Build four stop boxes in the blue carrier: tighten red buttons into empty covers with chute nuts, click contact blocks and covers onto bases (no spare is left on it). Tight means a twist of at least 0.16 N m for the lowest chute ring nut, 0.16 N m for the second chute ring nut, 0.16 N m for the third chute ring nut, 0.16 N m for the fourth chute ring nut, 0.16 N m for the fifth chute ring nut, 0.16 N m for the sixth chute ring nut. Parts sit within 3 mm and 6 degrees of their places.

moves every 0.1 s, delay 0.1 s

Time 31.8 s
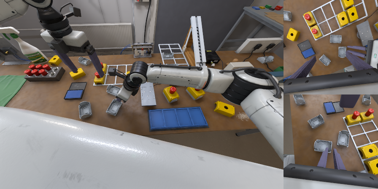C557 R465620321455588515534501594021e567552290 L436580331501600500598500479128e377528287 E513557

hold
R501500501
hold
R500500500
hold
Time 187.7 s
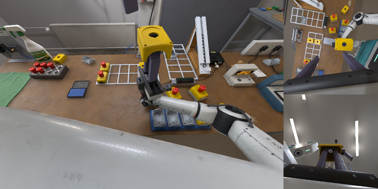C557 R505526307500400501470501595025e573579276 L484518324512599508541503409093e412475286 E513557

L457519535503484504460e481510500
L458521533503484504471e482511501
L458523532503484504500e483511501
L458525532504484504500e483511500
L458526530505484504500e483512500
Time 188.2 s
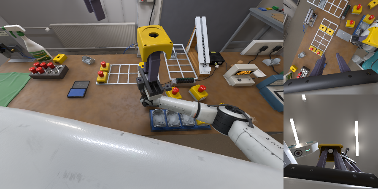C557 R505526307500400501470501595025e573579276 L460530342501599516567511426042e402482286 E513557

L458526529505484503500e483513500
L457526528505484503500e482519503
L457526526505484502500e481522504
L456526525505484502500
L455525524506484502500e482522501
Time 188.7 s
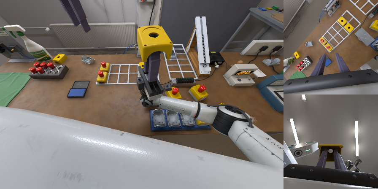C557 R505527307500400501470501595025e573579276 L436545357490597523585520452042e392492287 E513557

L454525523506485502500e481524499
L453525522506485502500e481526498
L451524520507484502500e482525497
L451523518507485501500e483525495
L451523517508485501500e484525494
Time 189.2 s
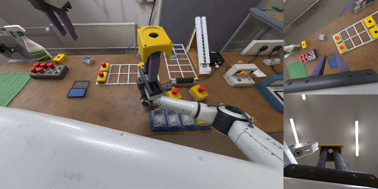C557 R505527307500400501470501595025e573579276 L409559369480593530595526482042e382506286 E513557

L450523516508485501500e485521492
L449522514508485501500
L449522512508485501500
L449522510509486500500
L448522508509486500500
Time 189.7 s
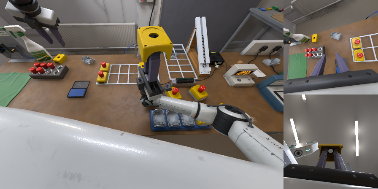C557 R505527307500400501470501595025e573579275 L380572376470588536595527514042e375517281 E513557

L448522506510486500500
L449522505510486500500
L449523502510486499500
L449525500511486499500
L451528497511486499500
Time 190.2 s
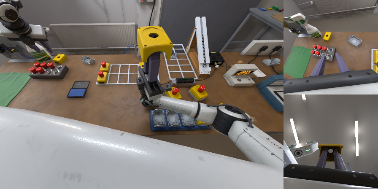C557 R505527307500400501470501595025e573579276 L351585378460581542588521544042e369526275 E513557

L453530495511486499500
L455531492512486499500
L457533489513487498500
L460534489512488498500
L464533491510489498500
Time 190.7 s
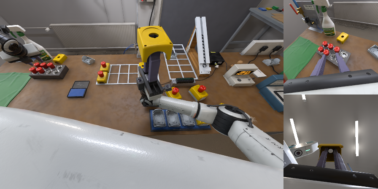C557 R505527307500400501470501595025e573579276 L326603373450573547573506568042e367532269 E513557

L473528498507493499500
Re501500500 L482521505503497500500e506507514
L492511506
L498504502500500500500
hold
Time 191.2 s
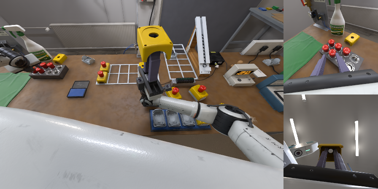C557 R505527307500400501470501595025e573579276 L317612373447570548568501573042e369534274 E513557

hold
hold
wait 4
L497505507
L494510514501501499500
L492514515
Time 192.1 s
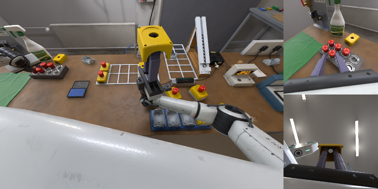C557 R505526307500400501470501595025e573579276 L316613376448570549569500573042e371535278 E513557

L490515512
L492513509
L494508506
L496504503
hold
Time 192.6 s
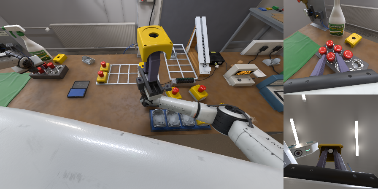C557 R505527307500400501470501595025e573579276 L312620381449570550569500572042e377540287 E513557

hold
L501499500500500500483
hold
L500500500
hold
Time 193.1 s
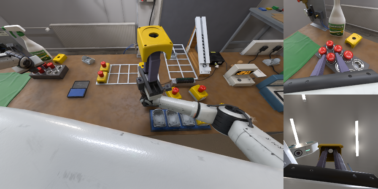C557 R505527307500400501470501595025e573579276 L312620381449570550569499572042e377540287 E513557

hold
hold
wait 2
L500491500
L500481500
L501477499
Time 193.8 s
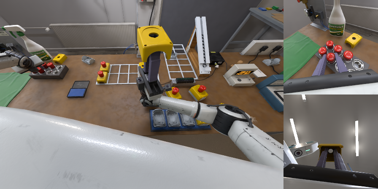C557 R505527307500400501470501595025e573579275 L312617381448570550569500572035e375538285 E513557

L504478499500501500500
L513480499499503500500
L525481498497506499500
L539480496496509499500
L550480494495512498500
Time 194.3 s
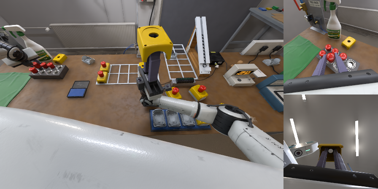C557 R505527307500400501470501595025e573579276 L320605380452572551574501568035e369533275 E513557

L554479493495514498500
L555478492495514498500
L555478491495514497500
L554478490495514497500
L554478489496514498500
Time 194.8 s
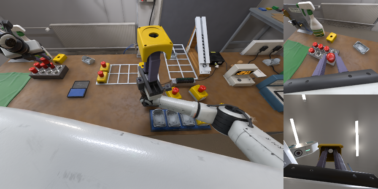C557 R505527307500400501470501595025e573579276 L350593376469578555589503546035e365533264 E513557

L554477488496514498500
L553476487496514498500
L553476486497514498500
L553475485498514498500
L552475484498514498500
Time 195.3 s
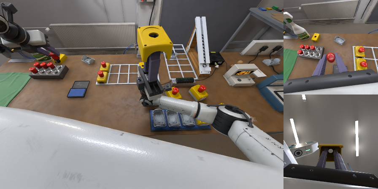C557 R505527307500400501470501595025e573579276 L379579369485581557598503522035e364532260 E513557

L551475482497514498500
L552474482498514498500
L551472481499515498500
L550472480499515498500
L550472480499514497500
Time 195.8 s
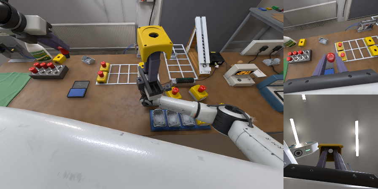C557 R505527307500400501470501595025e573579276 L407564359502582557600501495035e364531263 E513557

L549471479499514497500
L549470478500515498500e505488511
L548470477501515498500e506486512
L547470476501514498500e507484513
L545469475501514498500
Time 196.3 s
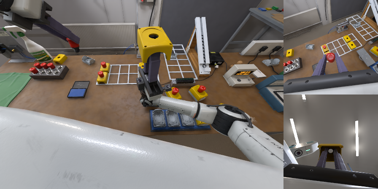C557 R505527307500400501470501595025e573579276 L433548347520581555595498469035e367524269 E513557

L544467475501514498500
L544467474502514497500
L543466474503514497500
L542466473503514497500
L541465473503514497500e513477511
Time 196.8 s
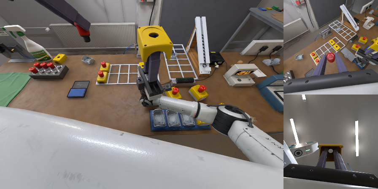C557 R505527307500400501470501595025e573579276 L458529332536578551584497445035e373513277 E513557

L539465472504514497500e515475509
L538464471504513497500e515476509
L538465472504513497500e517476509
L542473474504511498500e520475510
L546483476503509498500e524475512
